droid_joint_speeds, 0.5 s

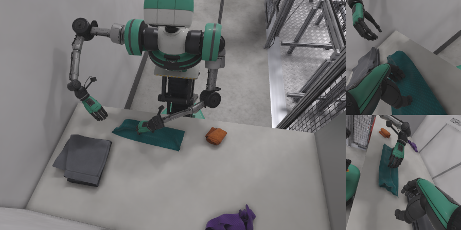R joints 32 100 -48 107 130 -49 -67, 381 -389 977, 0 1 -100, 53 85 1, 48, tips 15 16 124, 21 78 125, 4 78 125, -12 79 122, -27 81 109. L joints 40 7 -54 84 60 -73 -44, 400 -121 867, -2 -2 -100, 9 100 -2, 53, tips 15 -13 124, 21 -81 125, 4 -81 125, -12 -82 122, -28 -83 109. Torso joints 324. Base. Camera 855 219 1950, -47 -16 -87, -20 98 -8

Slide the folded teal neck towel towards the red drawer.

[0.00, 0.00, 0.00, 0.00, 0.00, 0.00, 0.00, 0.50, 0.000, 0.000, 0.000, 0.000, 0.000, 0.000, 0.000, 0.000, 0.000, 0.000, 0.000, 0.000, 0.000, 0.000, 0.000, -0.01, 0.00, -0.01, -0.03, 0.01, 0.01, -0.04, 0.45, 0.000, 0.000, 0.000, 0.000, 0.000, 0.000, 0.000, 0.000, 0.000, 0.000, 0.000, 0.000, 0.000, 0.000, 0.000, 0.000, 0.000, 0.000, 0.000]
